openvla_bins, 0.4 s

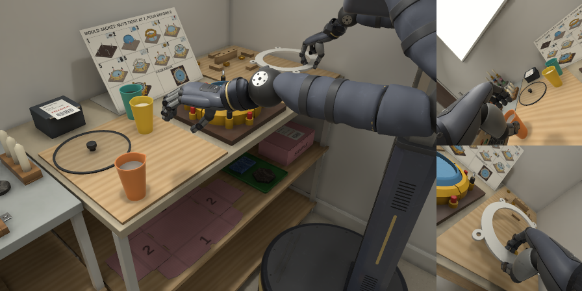R 344 -303 1313, 0 82 58, -74 -39 55, 21, tips 14 28 124, 22 65 126, 6 64 126, -10 43 56, -22 42 51. L -76 -58 789, -46 61 64, 81 59 2, 44, tips 15 -18 124, 21 -76 125, 4 -77 125, -12 -77 121, -27 -78 109. Base. Camera 1396, -1 -83 -56

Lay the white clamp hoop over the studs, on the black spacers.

103 131 98 127 129 130 18 128 128 128 128 128 128 128 128 128 128 128 128 128 128 128 128 128 128 128 128 128 116 128 128 128 128 128 128 128 128 128 128 128 128 128 128 128 128 128 128
